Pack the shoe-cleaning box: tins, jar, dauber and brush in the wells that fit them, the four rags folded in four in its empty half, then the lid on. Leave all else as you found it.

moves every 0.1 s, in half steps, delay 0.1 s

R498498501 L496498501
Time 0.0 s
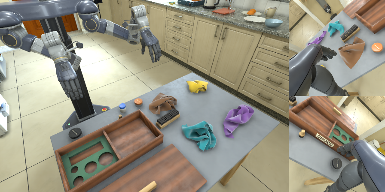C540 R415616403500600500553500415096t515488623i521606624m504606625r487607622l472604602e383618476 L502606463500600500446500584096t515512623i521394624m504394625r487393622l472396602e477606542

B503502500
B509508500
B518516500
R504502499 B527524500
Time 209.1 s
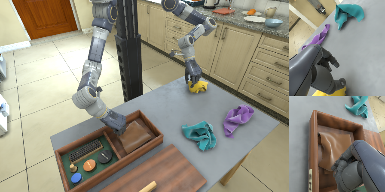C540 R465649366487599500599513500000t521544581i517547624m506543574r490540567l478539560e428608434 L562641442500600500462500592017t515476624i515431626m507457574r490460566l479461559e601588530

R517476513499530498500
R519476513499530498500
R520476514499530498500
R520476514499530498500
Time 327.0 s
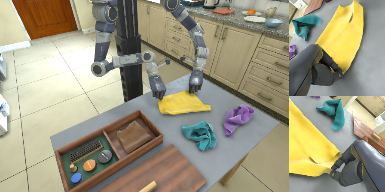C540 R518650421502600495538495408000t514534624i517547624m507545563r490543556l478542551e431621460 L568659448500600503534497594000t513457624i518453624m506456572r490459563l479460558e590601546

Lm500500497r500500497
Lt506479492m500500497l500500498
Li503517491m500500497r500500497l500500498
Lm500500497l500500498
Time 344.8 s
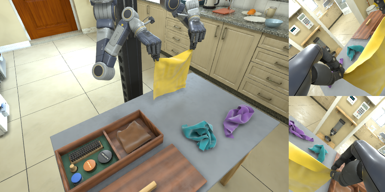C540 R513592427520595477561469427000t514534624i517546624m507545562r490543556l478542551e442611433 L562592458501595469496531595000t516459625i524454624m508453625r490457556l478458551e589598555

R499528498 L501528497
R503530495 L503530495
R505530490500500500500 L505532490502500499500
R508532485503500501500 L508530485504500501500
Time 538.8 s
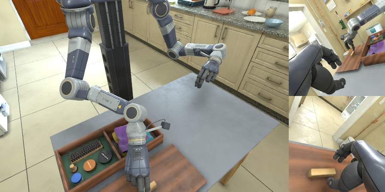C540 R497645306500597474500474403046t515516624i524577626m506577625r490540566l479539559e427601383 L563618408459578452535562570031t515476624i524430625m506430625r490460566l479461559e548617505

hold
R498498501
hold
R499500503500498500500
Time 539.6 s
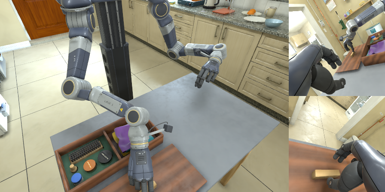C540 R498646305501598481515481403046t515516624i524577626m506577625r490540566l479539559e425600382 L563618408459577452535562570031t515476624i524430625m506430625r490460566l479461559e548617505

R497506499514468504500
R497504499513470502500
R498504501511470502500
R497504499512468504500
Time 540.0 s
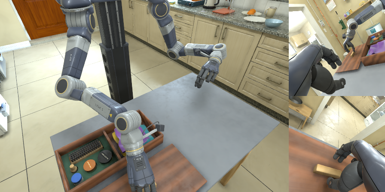C540 R498648305502600491538491408046t515516624i524577626m506577625r490540566l479539559e422597380 L562618408459577452535562570031t515476624i524430625m506430625r490460566l479461559e548617505

R497506499514468504500
R497504499511470502500
R498502501506482500500
hold
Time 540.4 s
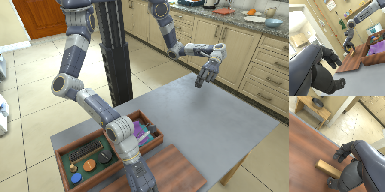C540 R497649305500600499555499417046t515516624i524577626m506577625r490540566l479539559e422593377 L562618408459577452535562570031t515476624i524430625m506430625r490460566l479461559e548617505

R499498503500500500500
hold
Rt500504500i500495500m500495500
R499506503i500498500m500498500
R499514503t501510499i500495499m500495499r500501498l500500499
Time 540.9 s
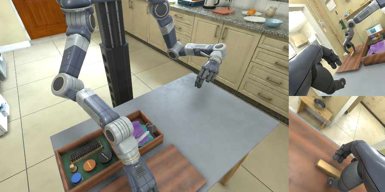C540 R497650305500600500556499417042t515518624i524575626m506575625r490540566l479539559e422593377 L562618408459577452535562570031t515476624i524430625m506430625r490460566l479461559e548617505

R499518503t500501500i500498500m500499500r500501500l500499500e506498498
R498516501t500507499i500494499m500495499r500500499l500500499
R498510501t499498500i500501500m501500500r500500501l500500501
R499508503i500501500
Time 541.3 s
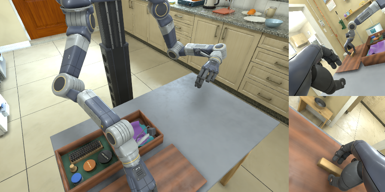C540 R497653305500600500556500417031t515525624i524570625m506571625r490540565l479539559e422593377 L562618408459577452535562570031t515476624i524430625m506430625r490460566l479461559e548617505

R499506503t500497501m500502501
R499506503
hold
hold
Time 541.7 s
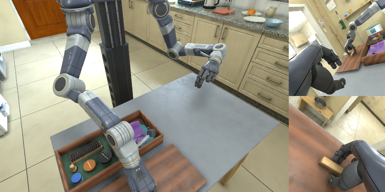C540 R497655305500600500556500417036t515522624i524572625m506573626r490541566l478539560e423594378 L562618408459577452535562570031t515476624i524430625m506430625r490460566l479461559e548617505

hold
hold
hold
R498498501
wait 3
Rt500506500i500496500m500494500
hold
Rt500505500i500496500m500494499
Rt500504500i500496500m500494499
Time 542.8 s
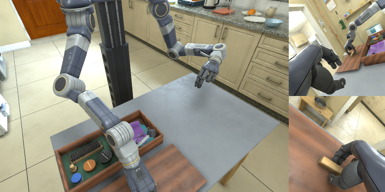C540 R497655305500600500556499417026t515527624i524569625m506568626r490541566l478539560e423594378 L562618408459577452535562570031t515476624i524430625m506430625r490460566l479461559e548617505

Rt500504500i500496500m500495500
Rt500504500i500496500m500496500
Rt500504500i500496500m500495500
Rt500504500i500496500m500500499
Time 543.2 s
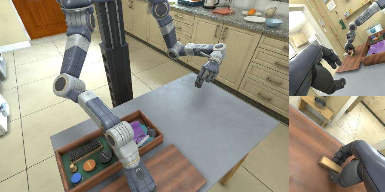C540 R497655305500600500556499417018t515531624i524564625m506563625r490541566l478539560e423594378 L562618408459577452535562570031t515476624i524430625m506430625r490460566l479461559e548617505

Rt499500500i500496500
Rt500507498i500497499m500496498
Rt502522492i498491497m499488496r500500497l501500498
Rt504535483i497484493m499482492
Rt505538480i497481492m499481491r500500497l501500497
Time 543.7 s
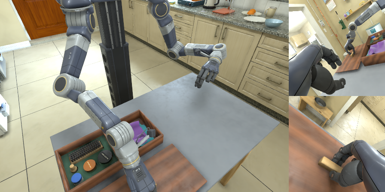C540 R497655305500600500556499417013t515533624i523561625m506561625r490541565l479539559e423594378 L562618408459577452535562570031t515476624i524430625m506430625r490460566l479461559e548617505

Rm499481491r500500497
Rt505537481r500500497l501500497
Rr500500497
Rr500500497l500500498
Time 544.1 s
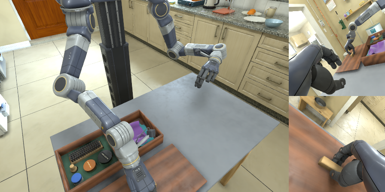C540 R497655305500600499556499417012t516534624i524561625m507561625r490540561l479539555e423594378 L562618408459577452535562570031t515476624i524430625m506430625r490460566l479461559e548617505

R499496503l500500498
R499492503r500501497l500501498
R500488500
R500482500
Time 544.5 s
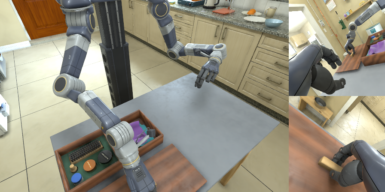C540 R497655305500600500556500417012t516534624i524561625m507561625r490540558l479540553e422594378 L562618408459578452535562570031t515476624i524430625m506430625r490460566l479461559e548617505

R501480502r500501499l500501499
R499478503
R498474501
R498472501r499501499l500501499
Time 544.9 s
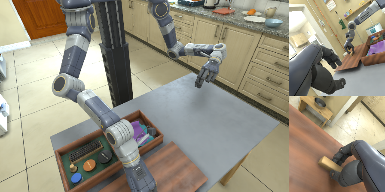C540 R497652305500600500556499417012t516534624i524561625m508561625r490542557l478541551e422593377 L562618408459578452535562570031t515476624i524430625m506430625r490460566l479461559e548617505

R499476503
R499478503
R501482502
R501488502
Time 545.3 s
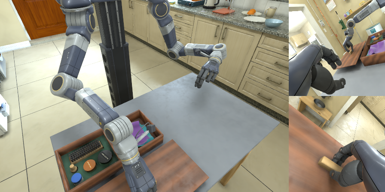C540 R497648305500600500556499417012t516534624i524561625m508561625r490542556l478542551e421592377 L562618408459577452535562570031t515476624i524430625m506430625r490460566l479461559e548617505

hold
hold
R499482503
R499470503
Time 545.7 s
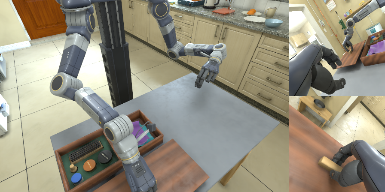C540 R497647305500600500556500417012t516534624i524561625m508561625r490542556l478542551e421592376 L562618408459578452535562570031t515476624i524430625m506430625r490460566l479461559e548617505

R499466503
R497466505
R496468506
R494470508e491488492
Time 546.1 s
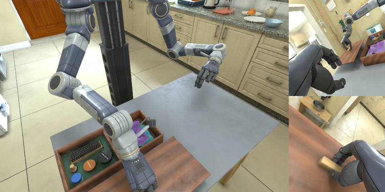C540 R497640305500600500556499417012t516534624i524561625m508561625r490542556l478542551e419590376 L562618408459577452535562570031t515476624i524430625m506430625r490460566l479461559e548617505

R492472513
R487474517
R480480523
R478484529
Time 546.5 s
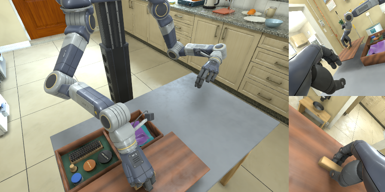C540 R495635308500600499556499417012t516534624i524561625m508561625r490542556l478542551e415590376 L562618408459577452535562570031t515476624i524430625m506430625r490460566l479461559e548617505

R474486534
R469490538
R465494541e463514523
R464496544e464514525
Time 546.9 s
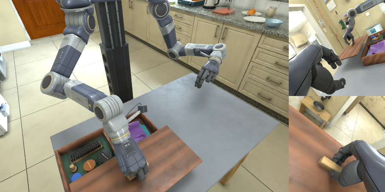C540 R489634315501600499556499417012t516534624i524561625m508561625r490542556l478542551e407594381 L562618408459577452535562570031t515476624i524430625m506430625r490460566l479461559e548617505

R463496546e465518529
R465496546e467518532
R464496544e469518534
R462496544e470518536
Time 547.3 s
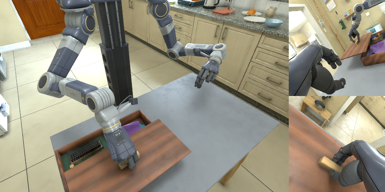C540 R482634323501600499556499417012t516534624i524561625m508561625r490542556l478542551e401598387 L562618408459578452535562570031t515476624i524430625m506430625r490460566l479461559e548617505

R463498546e470518537
R465496546e473516539
R464496544e476514542
R464496544e477514544
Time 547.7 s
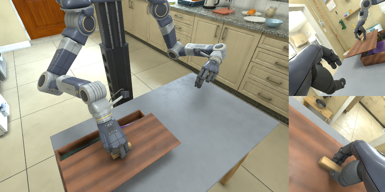C540 R472634334501600499556499417012t516534624i524561625m508561625r490542556l478542551e393603399 L562617408459578452535562570031t515476624i524430625m506430625r490460566l479461559e548617505

R466498543e476512542
R469500540t506537481m498480490r500501500
R473500532
R479502526
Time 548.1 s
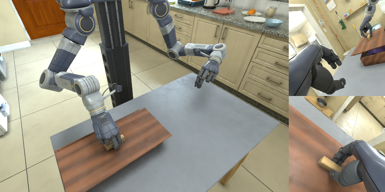C540 R465634343501600499556499417012t517534624i524560625m511560625r490543556l478542551e388606409 L562618408459577452535562570031t515476624i524430625m506430625r490460566l479461559e548617505

R484504522
R486506520
R485506518
R487504517500498500500
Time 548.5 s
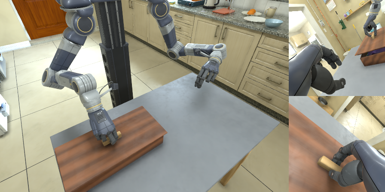C540 R462636347501600499556499417012t518534624i524560625m510560625r490543556l478542551e387607414 L562618408459578452535562570031t515476624i524430625m506430625r490460566l479461559e548617505

R492500513
Rt504538480i497483493m495480489
hold
Rm498481490
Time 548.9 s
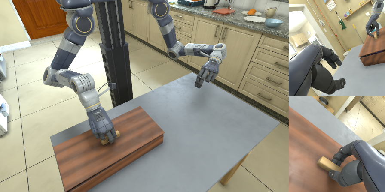C540 R460637349501600499557499418012t517534624i523561625m503560625r490543556l478542551e386608418 L562618408459578452535562570031t515476624i524430625m506430625r490460566l479461559e548617505

Rm504485493
Rt501538480i498481492m505488495
hold
Rt497536481m501486493
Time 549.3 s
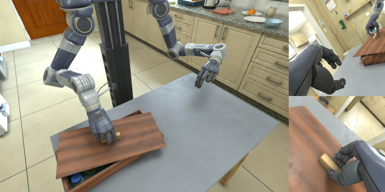C540 R460637349500600499557499418011t522534624i524562625m505558625r490543556l478542551e386608417 L562618408459578452535562570031t515476624i524430625m506430625r490460566l479461559e548617505

Rt496536481m499484491
hold
hold
hold
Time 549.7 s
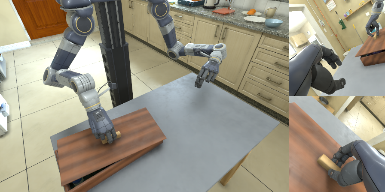C540 R460637349500600499557499418011t520534624i525562625m506559625r490543556l478542551e386608417 L562618408459578452535562570031t515476624i524430625m506430625r490460566l479461559e548617505

hold
hold
Rt497536481i496481492
hold
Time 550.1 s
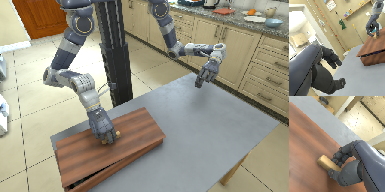C540 R460637349500600499557499418011t519534624i525562625m506560625r490543556l478542551e386608417 L562618408459578452535562570031t515476624i524430625m506430625r490460566l479461559e548617505

hold
hold
hold
R496496501
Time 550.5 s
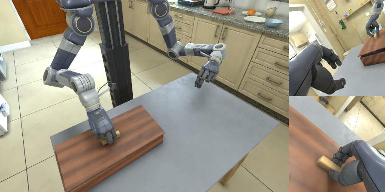C540 R460637349500600499557499418012t517535624i525561625m506561626r490543556l478542551e386608417 L562618408459578452535562570031t515476624i524430625m506430625r490460566l479461559e548617505

R496498501496498499500t498535482m499480490
R494498502494498500500
R494496502494498500500
R497496503495496497500
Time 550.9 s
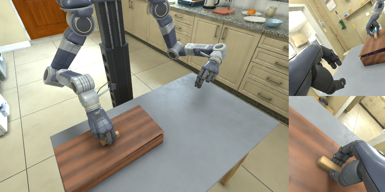C540 R459637349500600496557497418012t516535624i525561625m504561626r490543556l478542551e385608420 L562618408459578452535562570031t515476624i524430625m506430625r490460566l479461559e548617505

R496498501495496497500
R497500503
R499502503
R501502502
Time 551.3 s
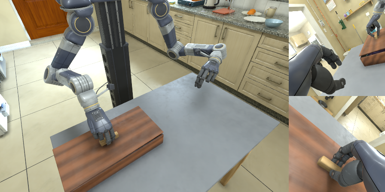C540 R459638349501600494559494419012t516535624i525561625m504561626r490543556l478542551e385609422 L562618408459578452535562570031t515476624i524430625m506430625r490460566l479461559e548617505

R499504503
R499504503
R498504501
R498504501
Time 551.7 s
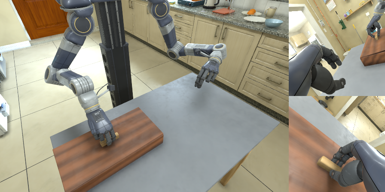C540 R459640349502600494559494419012t516535624i525561625m504561626r490543556l478542551e385609422 L562618408459577452535562570031t515476624i524430625m506430625r490460566l479461559e548617505

R496506501
hold
hold
R498502501500500500500
R498498501500502500500t497535482i496481492m501480489
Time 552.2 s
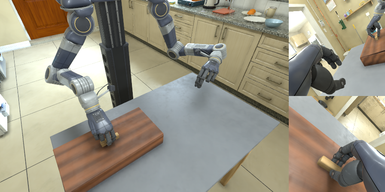C540 R459640349502600493559494419012t516535624i525561625m504561626r490543556l478542551e385609423 L562618408459577452535562570031t515476624i524430625m506430625r490460566l479461559e548617505

R498496501
hold
R498498501497500499500
R498498501497502499500
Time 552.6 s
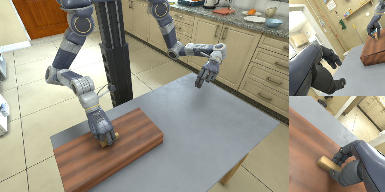C540 R459640349501600493558494419012t516535624i524561625m507561626r490543556l478542551e385609423 L562618408459577452535562570031t515476624i524430625m506430625r490460566l479461559e548617505

hold
R499502498
R498504501
R498504501
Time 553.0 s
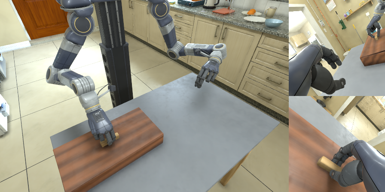C540 R459640348502600493557493418012t516534624i524561625m507561626r490543556l478542551e386610423 L562617408459577452535562570031t515476624i524430625m506430625r490460566l479461559e548617505

R498508501
hold
R498508501
hold
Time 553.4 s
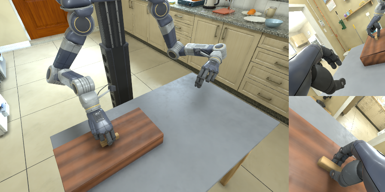C540 R459640349502600492557493418012t516535624i524561625m507561625r490543556l478542551e386610424 L562618408459577452535562570031t515476624i524430625m506430625r490460566l479461559e548617505

hold
R498504501
R498500501
R500500500
R500500500
R500500500
R502500499499500498500
